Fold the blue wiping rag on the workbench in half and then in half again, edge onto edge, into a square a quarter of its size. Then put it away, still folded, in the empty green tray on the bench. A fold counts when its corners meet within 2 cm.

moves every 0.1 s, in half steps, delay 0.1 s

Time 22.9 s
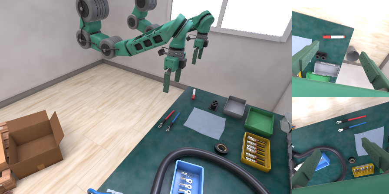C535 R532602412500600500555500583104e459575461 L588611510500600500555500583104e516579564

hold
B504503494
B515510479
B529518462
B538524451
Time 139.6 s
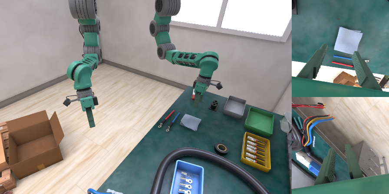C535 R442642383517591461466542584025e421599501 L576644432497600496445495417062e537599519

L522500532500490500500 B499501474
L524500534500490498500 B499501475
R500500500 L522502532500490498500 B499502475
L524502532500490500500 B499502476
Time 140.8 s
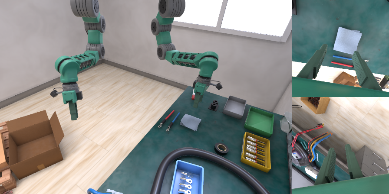C535 R420642394508591459482542589025e422599513 L575644432497600495444495417062e537599519

L517500524500492500500 B500501482
L516498520500492500500 B499501482
L514500521502494500500 B499501483
L516500520502494500500 B499501484
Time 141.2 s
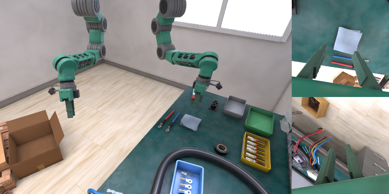C535 R414642398506591458487542590025e423599517 L575644432497600496444495417062e537599519

L516500520500494500500 B500501485
L514500517500494500500 B500501486
L510500517500494500500 B500501487
L512500517500494500500 B499501488
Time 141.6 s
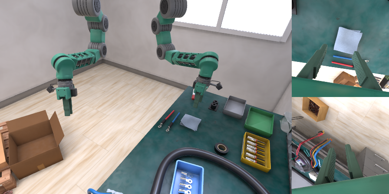C535 R410642401504591458491542590025e424599519 L575644432497600496445495417062e536599518

L510500515 B499501489
L509500513500496500500 B500501490
L509500511 B500501490
L509500509500496500500 B500500491
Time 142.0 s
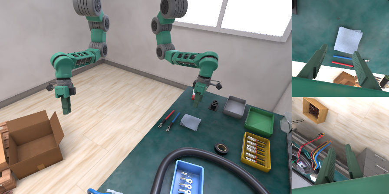C535 R408642403503591458493542590025e425599521 L575644432497600495445494417062e536599518

L507500509 B499500493
L505500510500498500500 B500500494
L505500506500498500500 B500500495
L504500504 B500500496
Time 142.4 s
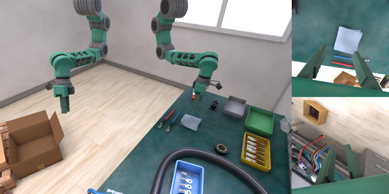C535 R406642404502591458495542591025e425599522 L575644432497600496444494417062e535598518

L502500502500498500500 B499500497
L502500504
hold
hold
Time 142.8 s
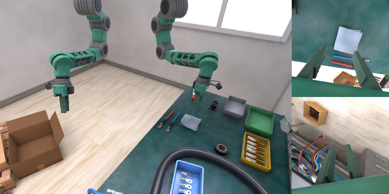C535 R405642405502591458496542591025e425599523 L575644432497600496444494417062e535598518

hold
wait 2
R500506500 L500506500
R500518500e500518500 L500518500e500518500
R500538500e500536500 L500536500e500536500
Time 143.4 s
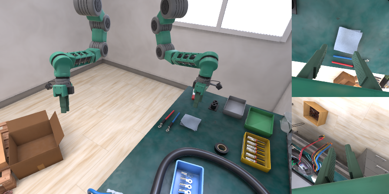C535 R405643405502591458496542591025e425600523 L575646432497600495444494417062e535599518

R500552500e500548500 L500552500e500548500
R500554500e500548502 L500554500e500548500
R500552500e500548502 L500552500e500548500
R500548500e500548500 L500546500e500548500
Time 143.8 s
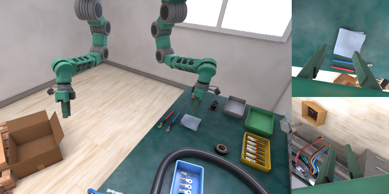C535 R405652405502591458496542591025e425609523 L575655432497600496444495417062e535609518

R500536500e500546498 L500536500e500544498
Re500528498 Le500526498
hold
hold
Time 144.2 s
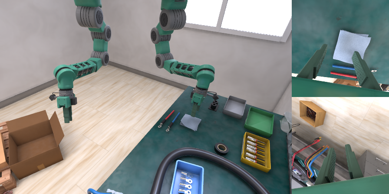C535 R405658405502591458496542591025e425615523 L575660432497600495444494417062e535615518

hold
hold
hold
L483500488
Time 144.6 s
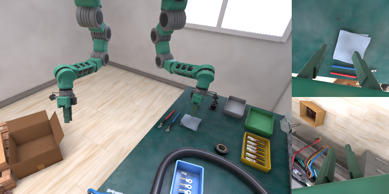C535 R405658405502591458496542591025e425615523 L575660432497600495444494417062e535615518

L465498474502500498500
L445498458504500498500
L434500449504500498500
L426504446504500498500
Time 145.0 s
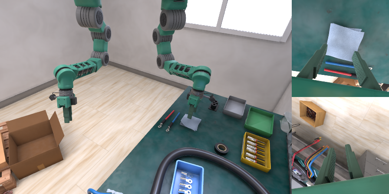C535 R405658405502591458496542591025e425615523 L566660425498600497444497417062e538615515

L426508448504500498500
L435512457
L446520466502498500500
L466528482
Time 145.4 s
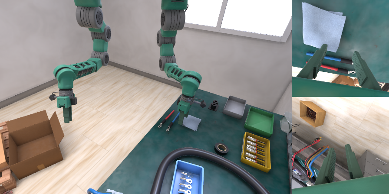C535 R405658405502591458496542591025e425615523 L553662416500600500445500417062e540616509

L483536494500500500500
L494536503
L496534504
L496526502
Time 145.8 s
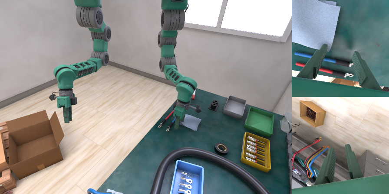C535 R405658405502591458496542591025e425615523 L550669416500600500445500417062e540618509

L496522502
L498514500
L500510502
hold
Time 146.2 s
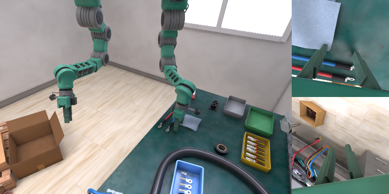C535 R405658405502591458496542591025e425615523 L550672416500600500445500417062e540619510

hold
hold
L498490502
L502472504
L517456510498500502500
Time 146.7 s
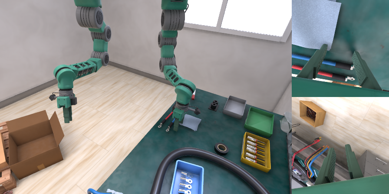C535 R405658405502591458496542591025e425615523 L550670416500600500445500417062e540618510

L539452522498500502500
L560462536496500502500
L575478546496500502500
L582494553496500502500
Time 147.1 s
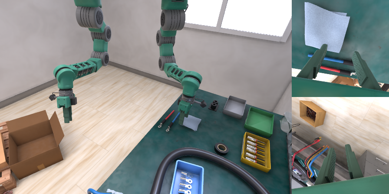C535 R405658405502591458496542591025e425615523 L562662424498600497445497417062e539616514

L582504551498500502500
L569520543498500502500
L554530530
L530540519
